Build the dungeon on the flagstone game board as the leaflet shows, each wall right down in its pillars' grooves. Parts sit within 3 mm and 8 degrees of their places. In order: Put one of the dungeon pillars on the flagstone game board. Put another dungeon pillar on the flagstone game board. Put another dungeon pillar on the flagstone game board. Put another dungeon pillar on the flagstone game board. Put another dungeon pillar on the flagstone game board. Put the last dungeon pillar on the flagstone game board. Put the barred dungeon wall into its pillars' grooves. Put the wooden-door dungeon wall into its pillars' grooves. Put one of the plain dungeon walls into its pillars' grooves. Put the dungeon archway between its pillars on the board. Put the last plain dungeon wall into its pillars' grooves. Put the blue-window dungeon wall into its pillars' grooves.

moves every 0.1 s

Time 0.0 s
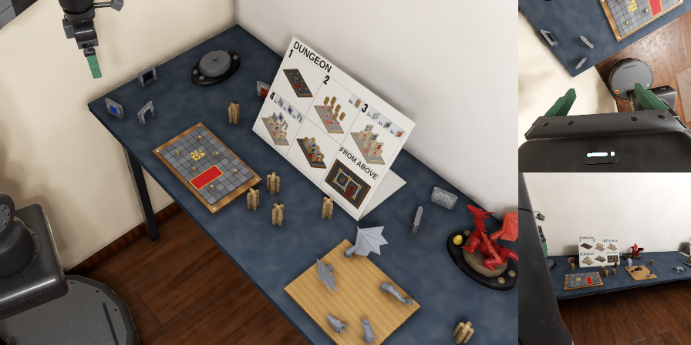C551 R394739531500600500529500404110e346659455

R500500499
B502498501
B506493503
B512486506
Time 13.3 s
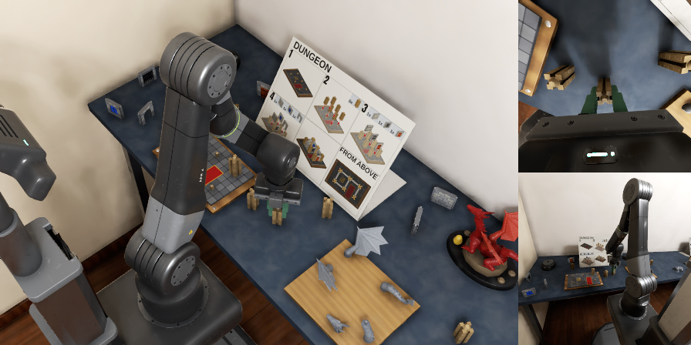C551 R507806463500600500598500480024e470666442

R498460501500503500500
R490448505500507500500
R481448512500512500500
R467461522500514500500
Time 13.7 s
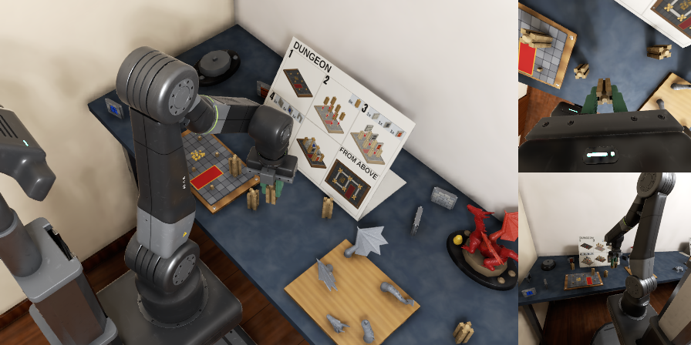C551 R501785467501600500595499467024e456660426

R455477531500514500500
R449491536500514501500
R447497537500514501500
R447500537500514501500
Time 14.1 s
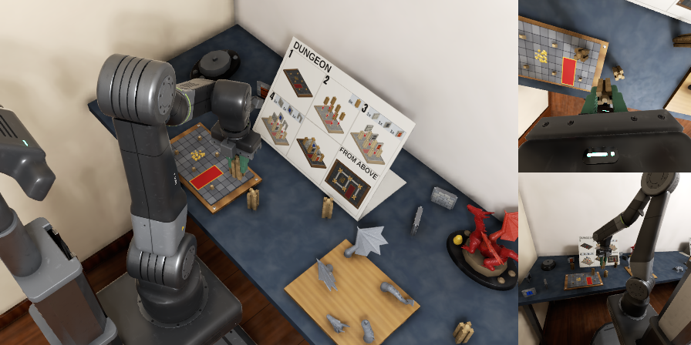C551 R480781482501600499586498449024e449659422

R447501537501514501500
R447504537501514501500
R449509535501514501500
R457521529500513501500
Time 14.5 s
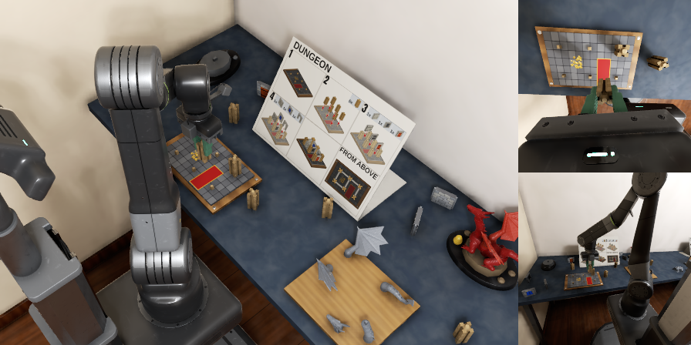C551 R458784497501600500573499432024e445660431

R468532522500512501500
R483535512501509501500
R494531504501505501500
R499519500
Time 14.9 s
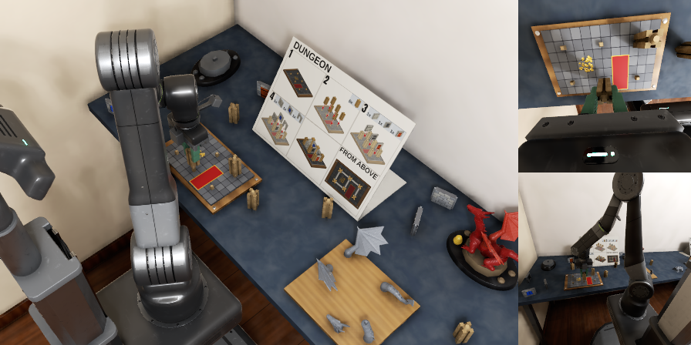C551 R451797502500600499565499424024e441664446

hold
hold
hold
R500501499
R500503498
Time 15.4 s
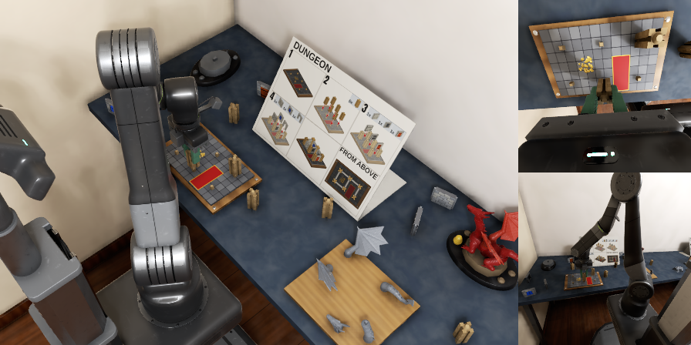C551 R451798502500600500565500424024e441665448

R499505498
R500505499
R500505499
R500505499
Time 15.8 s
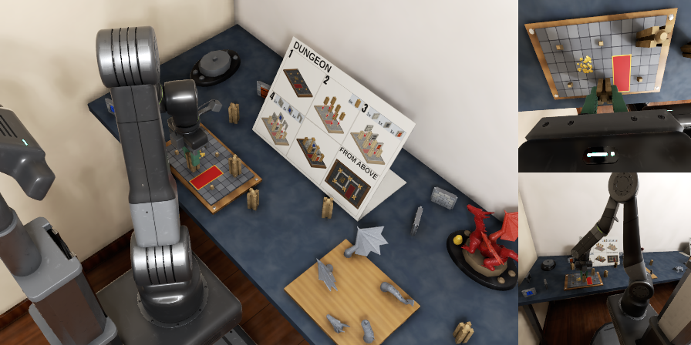C551 R451800502500600500565500424024e440666450

R500505499
R501505499
R501506499
R500505499
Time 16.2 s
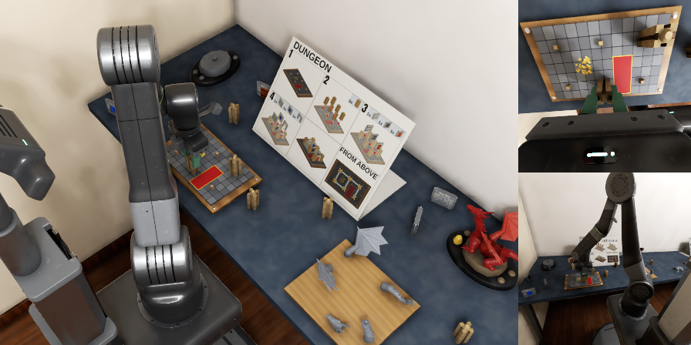C551 R451803502500600500565500424024e440667452

R500502499
hold
hold
R500501499500500500529
R500500499
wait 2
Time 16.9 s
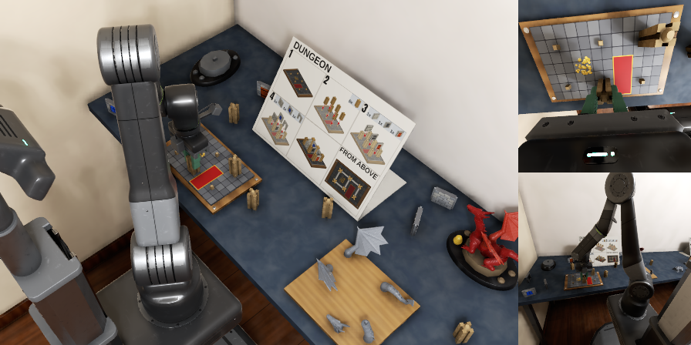C551 R451803502500600500565500424025e440667452

hold
hold
hold
hold
R502479499
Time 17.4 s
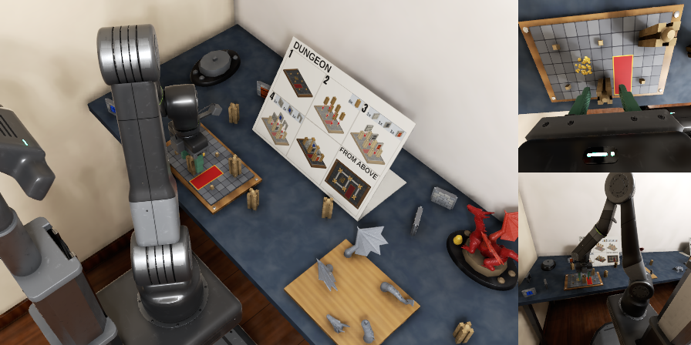C551 R451803502500600500565500424053e440667452

R506460496500497500500
R523461484500490500500
R542475472500484500500
R553488465500481500500
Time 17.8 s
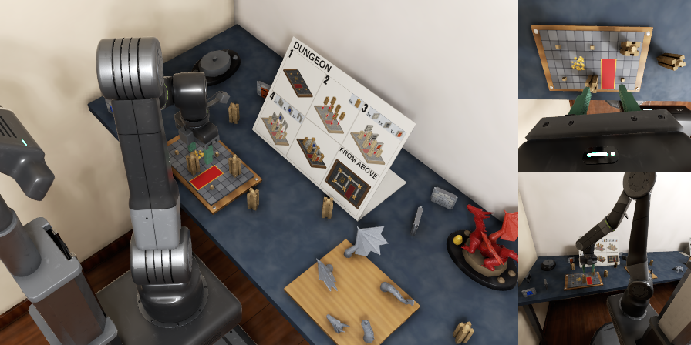C551 R460789496500600500575500434053e445661436

R556497463500480500500
R555502463500480500500
R552505465499481499500
R542513471499484499500
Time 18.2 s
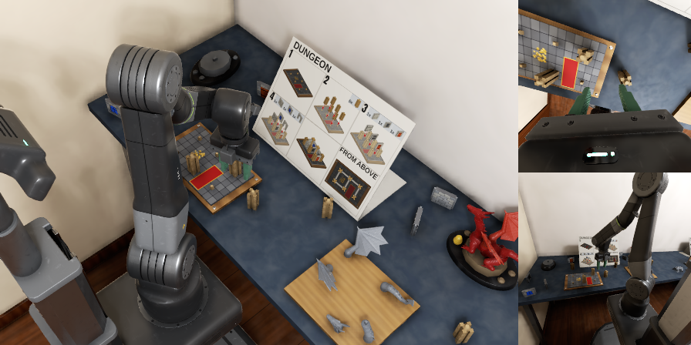C551 R483789480499600500591501458053e451660430

R530519480500487499500
R516514489500492499500
hold
R500501499
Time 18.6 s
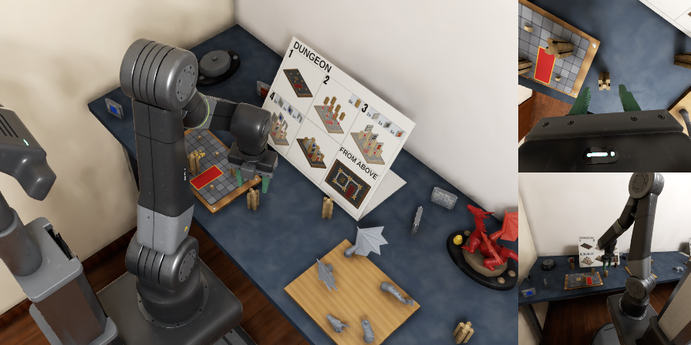C551 R491794475499600501595501470053e456661433

hold
hold
hold
R500515500500502499500
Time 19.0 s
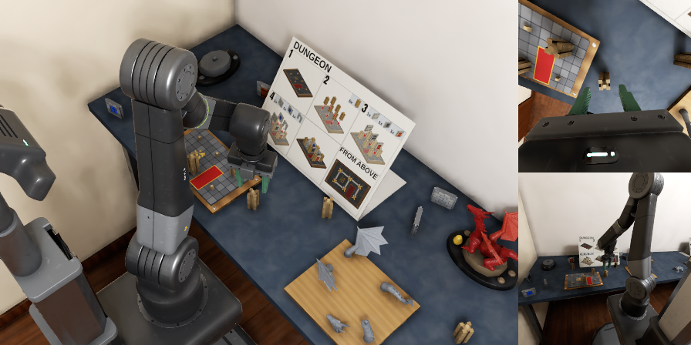C551 R491795475500600501595500469053e456661434

R501529500499503499483
R501531500499502500500
R500523500
R499512499
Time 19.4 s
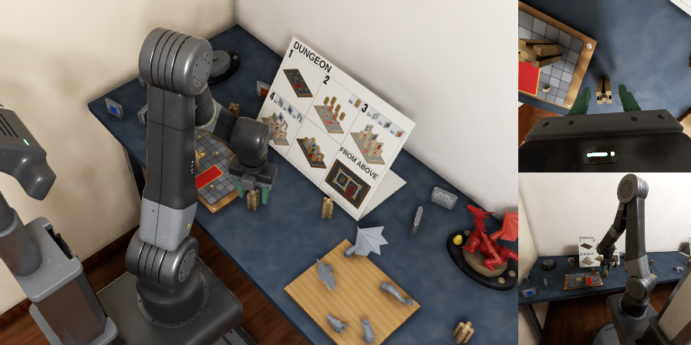C551 R492807475500600499594500467044e461665446

R499504499
hold
R500499500501500500465
hold
